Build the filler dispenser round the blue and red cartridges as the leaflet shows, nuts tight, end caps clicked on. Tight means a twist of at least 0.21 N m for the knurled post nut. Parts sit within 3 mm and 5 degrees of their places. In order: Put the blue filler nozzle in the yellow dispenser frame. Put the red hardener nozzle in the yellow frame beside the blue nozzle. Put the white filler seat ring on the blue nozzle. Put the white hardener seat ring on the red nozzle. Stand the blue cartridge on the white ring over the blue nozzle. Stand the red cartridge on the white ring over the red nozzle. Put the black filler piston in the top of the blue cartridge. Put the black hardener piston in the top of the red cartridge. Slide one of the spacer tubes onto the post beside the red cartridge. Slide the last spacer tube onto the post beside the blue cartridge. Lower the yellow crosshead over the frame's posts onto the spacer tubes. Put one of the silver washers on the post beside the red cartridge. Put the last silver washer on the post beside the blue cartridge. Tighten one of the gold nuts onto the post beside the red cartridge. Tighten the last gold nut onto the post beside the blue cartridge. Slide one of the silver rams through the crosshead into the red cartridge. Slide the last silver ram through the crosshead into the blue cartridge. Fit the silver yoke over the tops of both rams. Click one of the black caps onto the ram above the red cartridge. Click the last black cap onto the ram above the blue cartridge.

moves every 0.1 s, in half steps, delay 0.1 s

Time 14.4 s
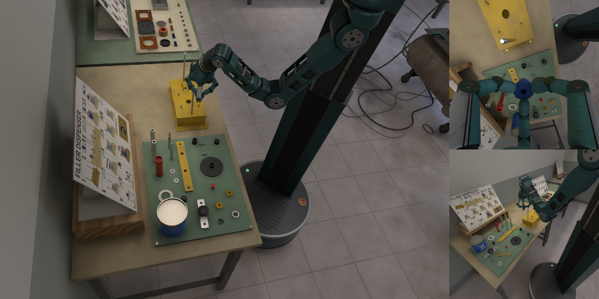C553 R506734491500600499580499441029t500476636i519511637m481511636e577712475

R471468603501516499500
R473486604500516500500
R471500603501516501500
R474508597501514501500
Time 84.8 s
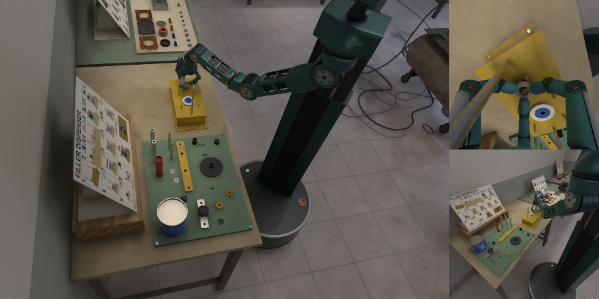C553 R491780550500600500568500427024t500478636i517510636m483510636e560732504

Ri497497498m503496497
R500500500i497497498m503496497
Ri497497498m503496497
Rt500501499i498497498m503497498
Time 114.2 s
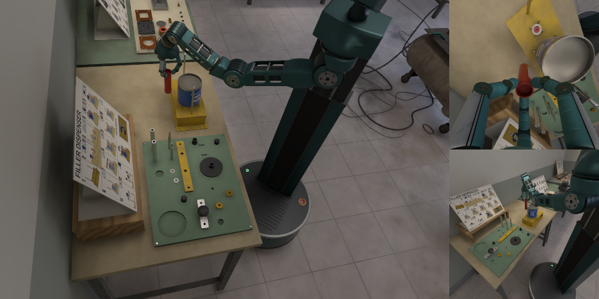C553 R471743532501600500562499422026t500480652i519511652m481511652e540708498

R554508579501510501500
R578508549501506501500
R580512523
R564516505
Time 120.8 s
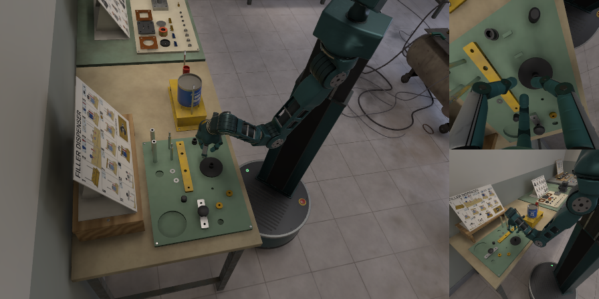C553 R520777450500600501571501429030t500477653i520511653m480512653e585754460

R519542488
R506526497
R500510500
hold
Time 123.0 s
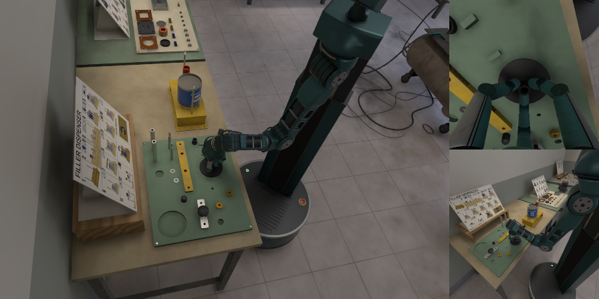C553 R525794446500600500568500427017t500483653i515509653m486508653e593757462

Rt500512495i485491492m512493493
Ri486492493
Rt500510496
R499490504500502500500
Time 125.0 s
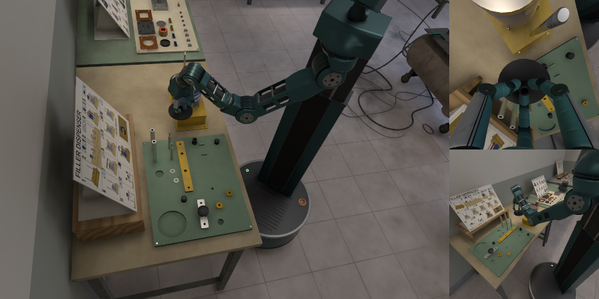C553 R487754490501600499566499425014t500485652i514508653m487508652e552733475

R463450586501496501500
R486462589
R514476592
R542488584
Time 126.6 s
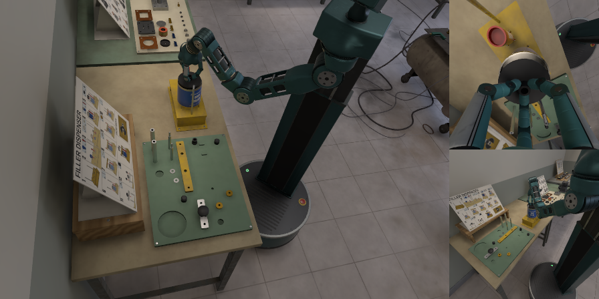C553 R495746528502600500568499426014t500485652i514508653m487508652e553730496

R501512504
R503510500
R501514499
R500514500
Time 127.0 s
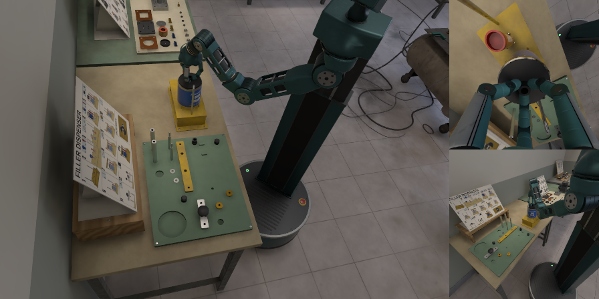C553 R496749529502600500568499427014t500485652i514508653m487508652e555731497

R499512501
R499506501
R500502500
hold
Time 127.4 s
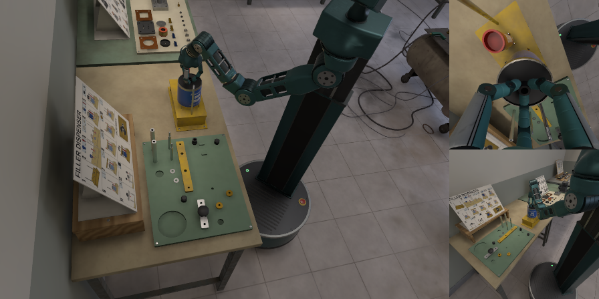C553 R495751529502600500568498427014t500485652i514508653m487508652e556732496

hold
R500500500t500506497i491495495m509496496
Rt500501500i499500500m501500500
Rt500499500i501500500m499500500
Rt500499500i501501500m499501500
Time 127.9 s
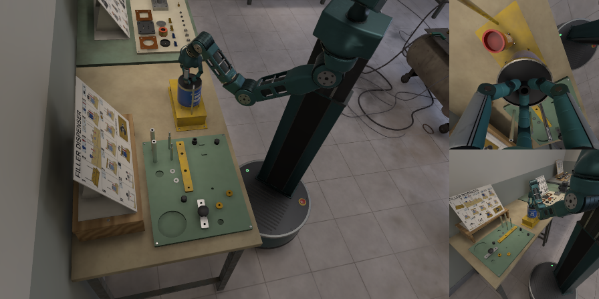C553 R495751529502600500568499426017t500484653i515509653m486508653e556732496

Rt500498499i501501499m498501499
Rt500498499i502501499m498501499
Rt500493500i506503500m494503500
Ri505503500
hold
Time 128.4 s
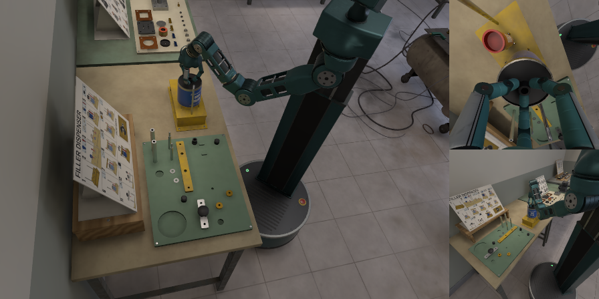C553 R495751529502600500568499426024t500480652i518510652m483510652e556732496

hold
R499488499
R499470499
R489460489500498500500
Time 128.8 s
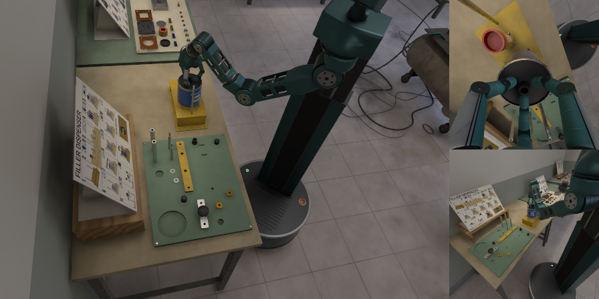C553 R495750529502600500568499426032t500476652i521512653m479512652e555732496

R475468474500496500500
R456486451500496500500
R442502431500496500500
R436516414500494500500
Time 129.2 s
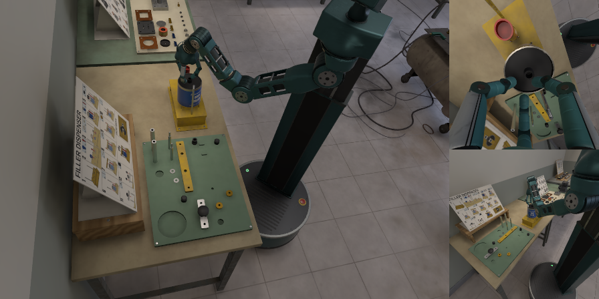C553 R491744524502600500569499428032t500475652i521512653m479512652e551727494

R445526406500494503500
R465534400
R493538398
R524540401
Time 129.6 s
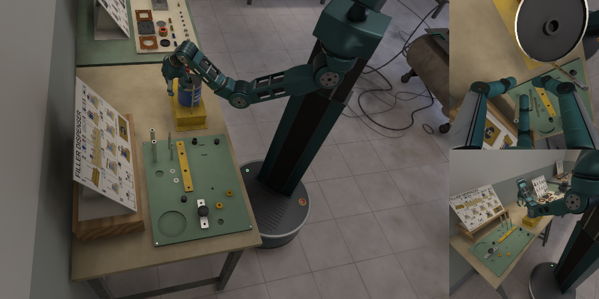C553 R480749505501600500571499430032t500475652i521512653m479512652e547726484

R552540410
R573540426500502500500
R582542441499506501500
R580552456
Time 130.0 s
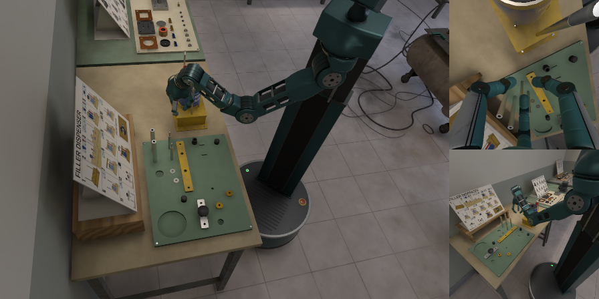C553 R488757487500600500571500430032t500475652i521512653m479512652e555737473

R567570469499504499500
R553586480500504497500
R541596485
R530586491500502500500
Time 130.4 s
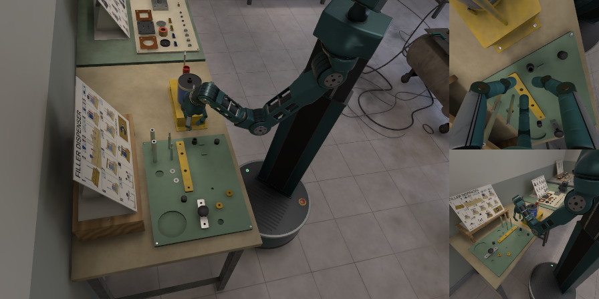C553 R502771479500600500569500427032t500475652i521512653m479512652e570748470

R517566495
R504540499
R500518500
hold
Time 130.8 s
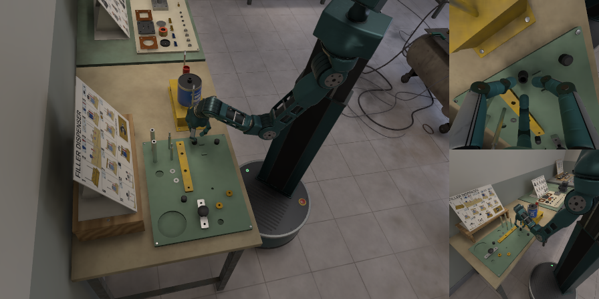C553 R506785478500600500568500427032t500475652i521512653m479512652e579753470

R500500500
hold
R500506500t500502499i497498499m503498499
R497520500t500506498i493496497m507496497
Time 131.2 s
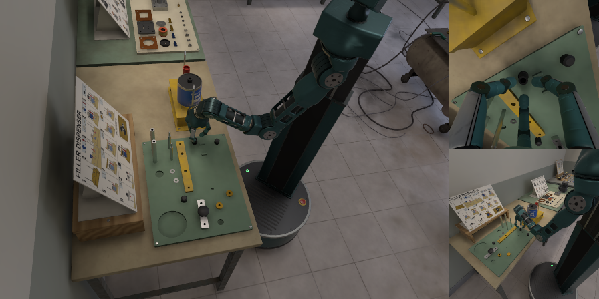C553 R506785478500600500568500427032t500475652i521512653m479512652e579753470

R497530500t500502499i498499499m502499499
R497532500t500499501i502501501m498501501
R499528501
R500522500
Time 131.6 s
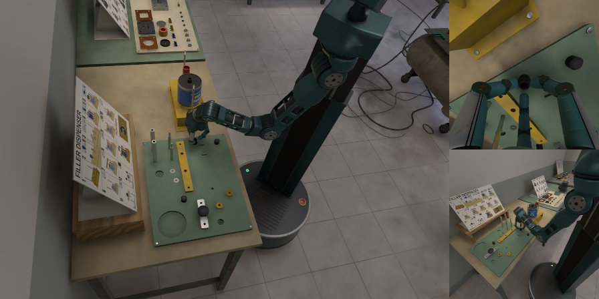C553 R506791478500600500568500427027t500478652i519511652m481511652e580753470

R500512500
R500504500
hold
hold
Rt500505500i496498500m504498500
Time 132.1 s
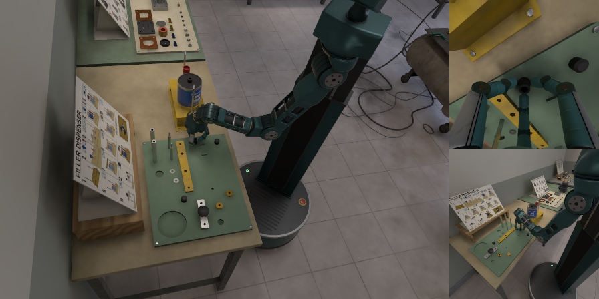C553 R506793478500600500568500427030t500477653i520512652m480512652e581754470

hold
Rt500505500i496497500m504498500
Rt500505500i496497500m504498500
Rt500505500i496497500m504498500
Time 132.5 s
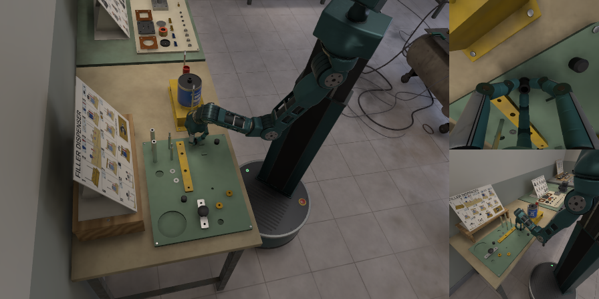C553 R506793478500600500568500427020t500482653i516509653m484509652e581754470

Rt500505500i495497500m504497500
Rt500503498i496498498m504498498
Rt500507496i491495495m509495495
Rt500511494i486492491m514492491
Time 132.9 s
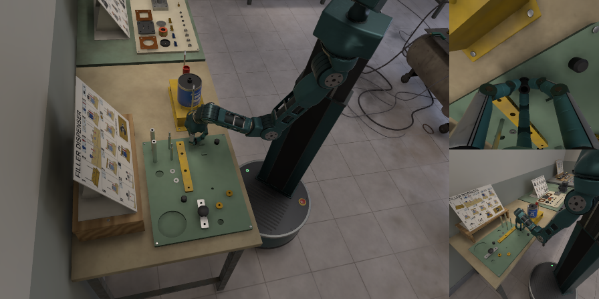C553 R506793478500600500568500427017t500484653i515508653m485509653e581754470

hold
R500488500m512493493
R499468501
R490440504
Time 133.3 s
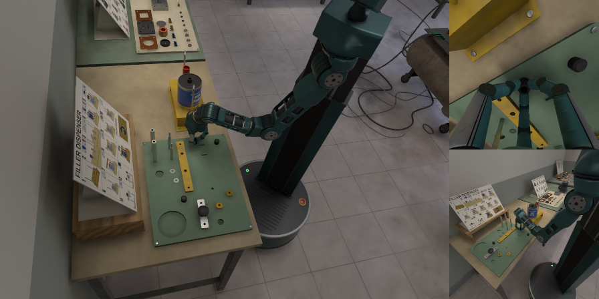C553 R506792478500600500568500427015t500484652i514508652m486508652e581754470

R484414507
R480396511
R477390514
R469394522
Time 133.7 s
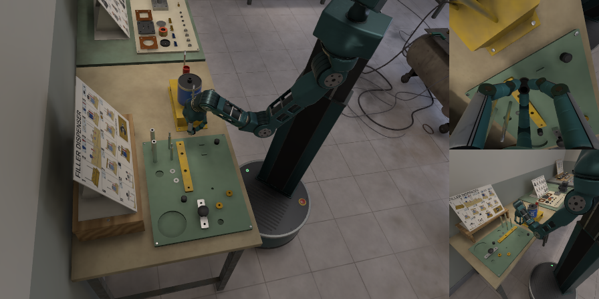C553 R503774480499600500568500427015t500484652i514508652m486508652e574750470

R458400532
R450408543
R448414556
R454416564
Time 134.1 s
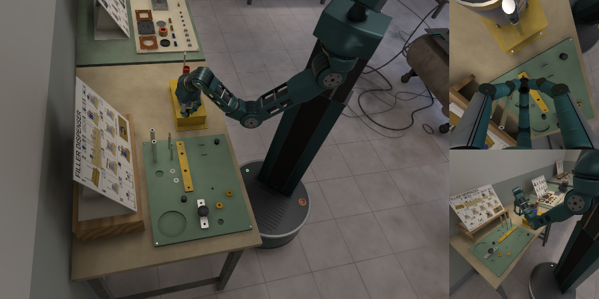C553 R494754487500600500568500427015t500484652i514508652m486508652e559740473

R463418572
R476432579
R489456589500502500500
R498480599
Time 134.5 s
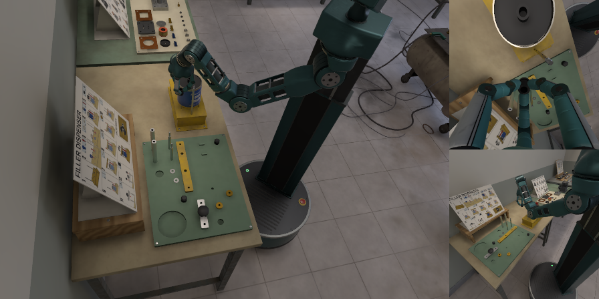C553 R487739502500600500568500427015t500484652i514508652m486508652e547727481

R508498609500504500500
R515508613
R517510615501504501500t500511494i488492493
R514510612501504501500
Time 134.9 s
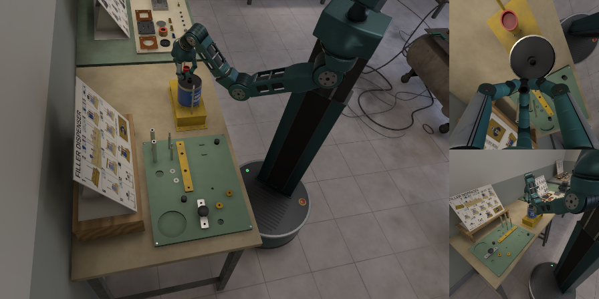C553 R489739525501600499566499425015t500484652i514508652m486508652e547723494

R508510606501504501500
R503514589500504500500
R498518564
R497516537i488492493m511492494
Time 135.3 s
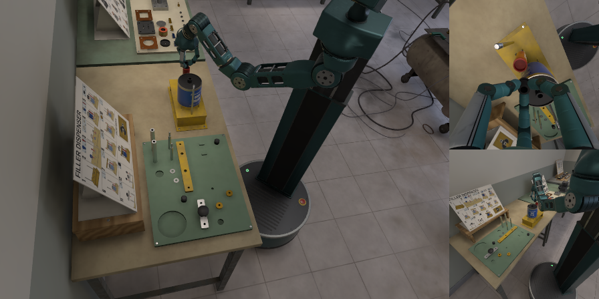C553 R490741545501600499564499423015t500485652i514508652m486508652e550720505

R498508516i488492493m511492494
Ri488492493m511492494
R500500497i488492493m511492494
Ri488492493m511492494
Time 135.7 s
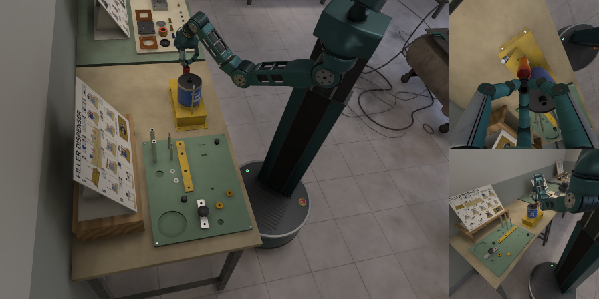C553 R490743548501600499564499423015t500485652i514508652m486508652e550719508

Ri489492493m511492494
R501502501i489492493m511492493
R504508507503500500500i488492493m511492493
R505516514504500499500i488491493m511492493
R505518514i488491493m511492494
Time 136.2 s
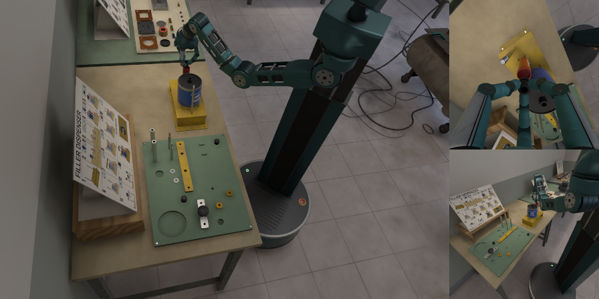C553 R490744549501600500564500423015t500485652i514508652m486508652e551720508

R504516507i488491493m511492494
R501514501501500501500i488491493m511492494
R500512500i489491493m511492494
R500512500i489491493m511492494
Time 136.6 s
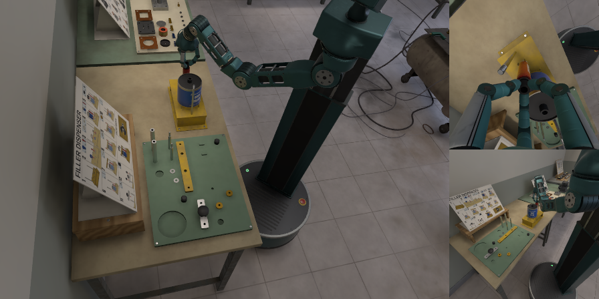C553 R491747551501600502564501423015t500485652i514508652m486508652e552721508

R501512501i489491493m511492494
R503510500i489491493m511492494
R500506500i489491493m511491494
Ri489491493m511491494
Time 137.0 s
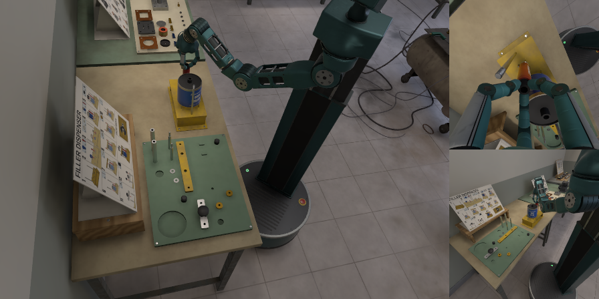C553 R491749551501600502564501423015t500485652i514508652m486508652e553723507

R500500500i489491493m511491493
Ri489491493m511491493
Ri489491493m511491493
Rt500508496i491493495m508493495
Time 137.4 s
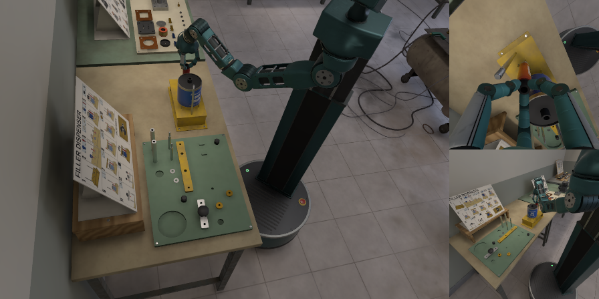C553 R491750551501600502564501423015t500485652i514508652m486508652e553723507

Rt500503499i497498499m503498499
Rt500499500i501500500m499500500
Rt500499500i501501500m499501500
Rt500498500i501501500m499501500
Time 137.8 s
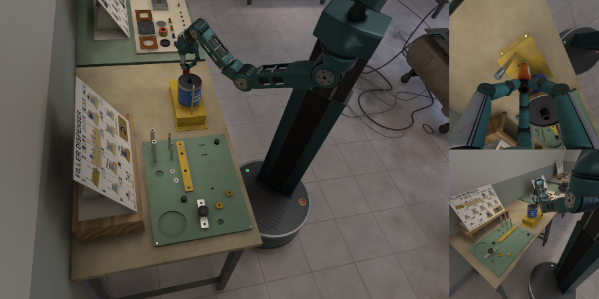C553 R491750551501600502564501423018t500483652i515509652m485509652e553723507

Rt500498500i502501500m498501500
Rt500495500i504502500m496503500
Rt500495500i504502500
hold
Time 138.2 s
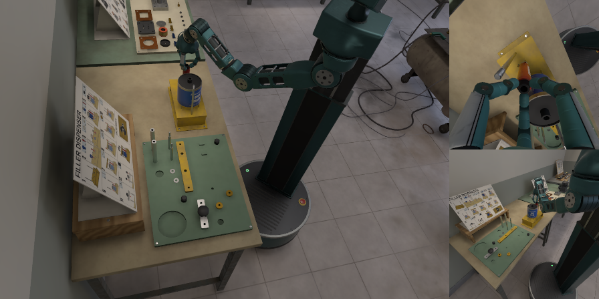C553 R491750551501600502564501423025t500479652i518510652m482510652e553723507

Ri502501500m498501500
R500496500
R500482497
R499468490
R493468470
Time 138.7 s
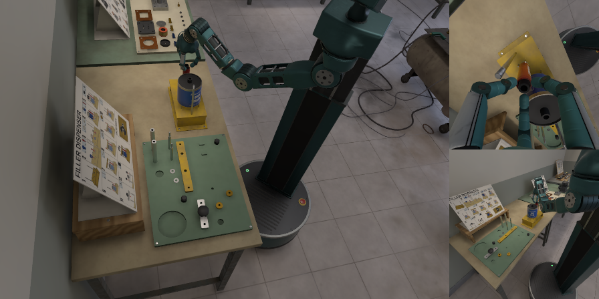C553 R491748551501600502564501423030t500477652i520512652m480512652e552722507

R487476449499498499500
R480486422
R476492406500498500500
R473500395
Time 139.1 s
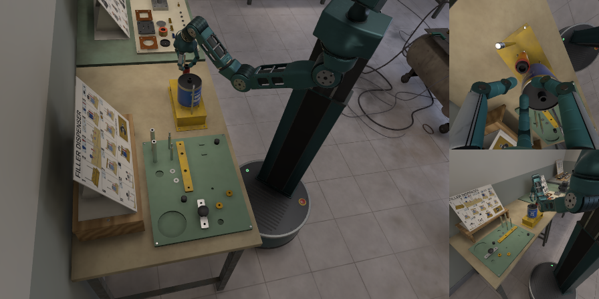C553 R488743541501600502565501424030t500477652i520512652m480512652e549721503

R475502394
R475506394
R473510395
R475512394497502500500
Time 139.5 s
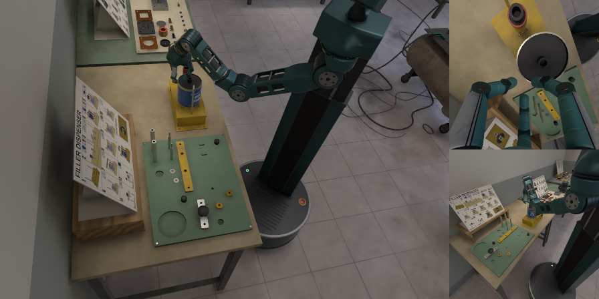C553 R483743520500600502565501424030t500477652i520512652m480512652e547724491

R475512394
R475512394
R473512395
R472512393500502500500
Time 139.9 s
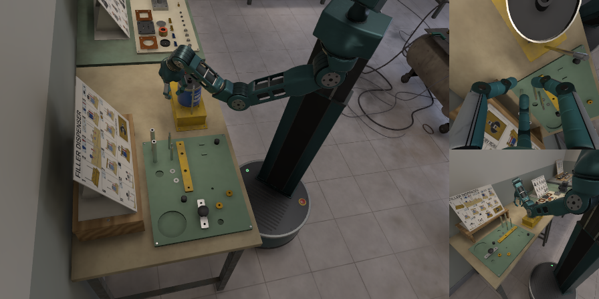C553 R478746498500600501564500424030t500477652i520512652m480512652e545724479

R472512393
R475512394
R475512394499500501500
R473512395
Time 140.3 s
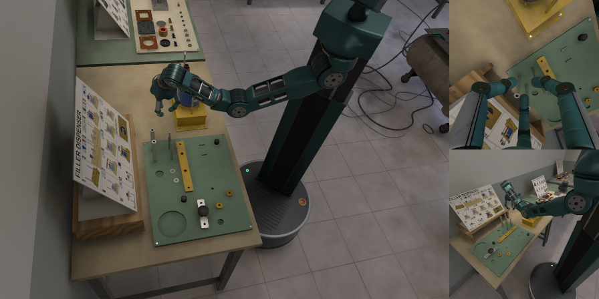C553 R472749476501600501564500423030t500477652i520512652m480512652e542720467

R475512399
R479514412
R484518432
R489526460
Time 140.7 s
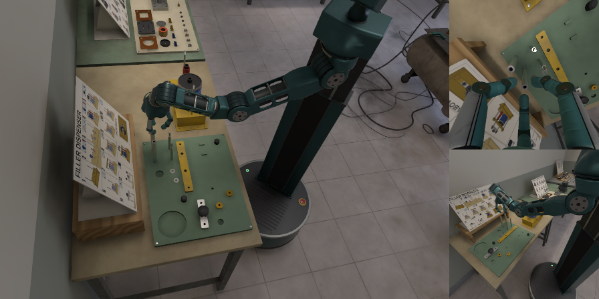C553 R467751455500600501564500423030t500477652i520512652m480512652e540713455

R495530480499498501500
R500522494
R501510499
hold
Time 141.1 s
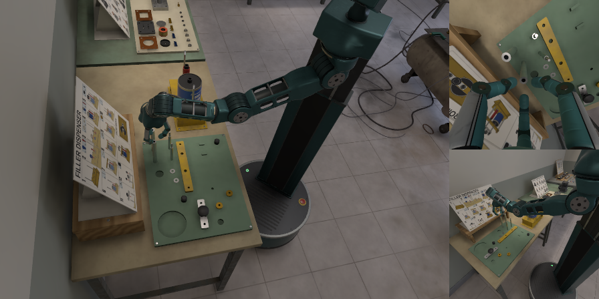C553 R466757450500600500564500423030t500477652i520512652m480512652e540711453

hold
R497514500t500501500i499499500m501499500
R497530500t500503499i496498499m504498499
R499538501t500501500i499500500m501499500
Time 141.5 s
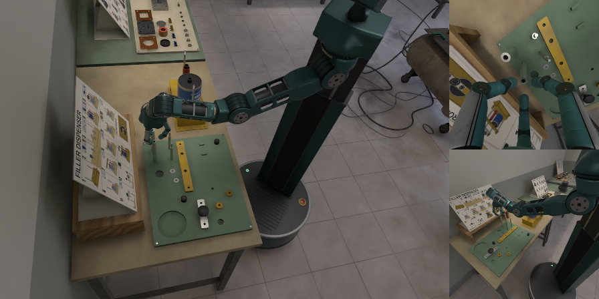C553 R466758450500600500564500423030t500477652i520512652m480512652e540712453

R499536501
R499528501
R500520500
hold
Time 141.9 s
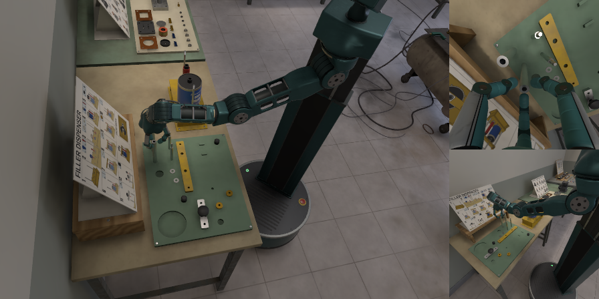C553 R465765450500600500564500423027t500478652i519511652m481511652e540713453

R501504499
hold
hold
Rt500502500i498499500m502499500
Rt500505500i496498500m503498500
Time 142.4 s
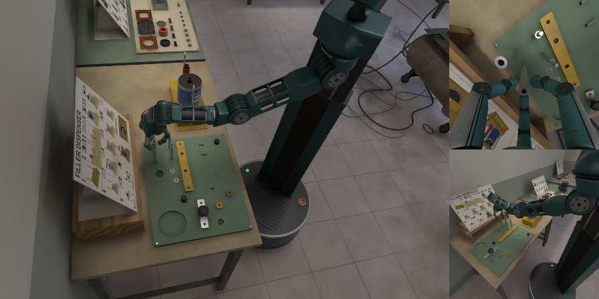C553 R465766450500600500564500423027t500478652i519511652m481511652e540713453

Rm504498500
Rt500505500i496498500m504498500
Rt500505500i496498500m504498500
Rt500505500i496498500m504498500
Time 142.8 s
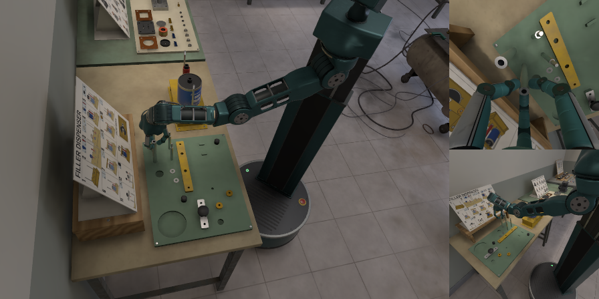C553 R465766450500600500564500423017t500484652i515509652m485509652e540713453

Rt500501500i498499500m501499500
Rt500508496i489494494m511494494
Rt500517490i478487485m522488485
Rt500524485i471483477m529483478
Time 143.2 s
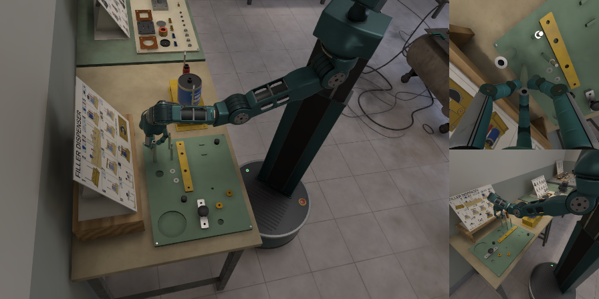C553 R465766450500600500564500423013t500486652i513507652m487508652e540713453

R500496500i472484479m528484479
R501482501t500522486
R503462503i473485480
R511440511500498500500t500521487
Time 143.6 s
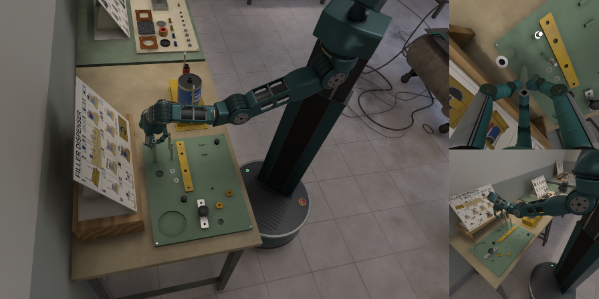C553 R465764450500600500564500423011t500487651i512507651m487507651e540713453

R522422523500494500500
R533408534500490500500
R536400543499486499500
R535402547500482497500
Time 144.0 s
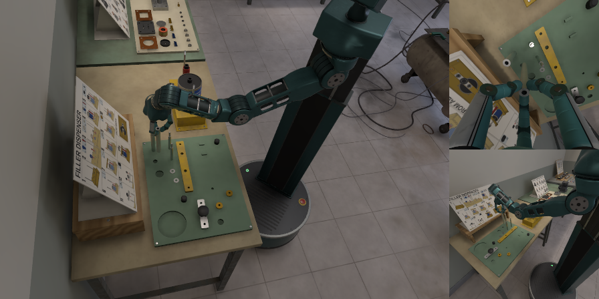C553 R470748455499600500568501427010t500487651i512507651m487507651e542716455

R530408551501480499500
R529426564501478499500
R527446580500476497500
R522460595500476497500
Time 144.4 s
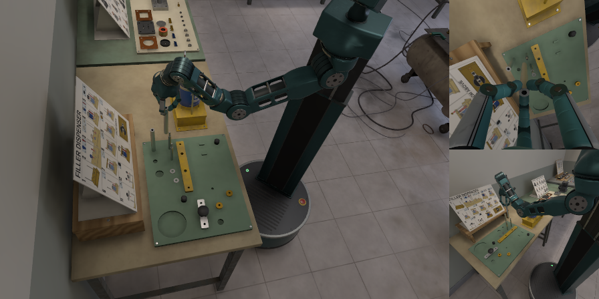C553 R476731466499600500578501437010t500487651i512507651m487507651e540716461

R514464606500478500500
R502464612500484500500
R494462612
R487462610499502499500
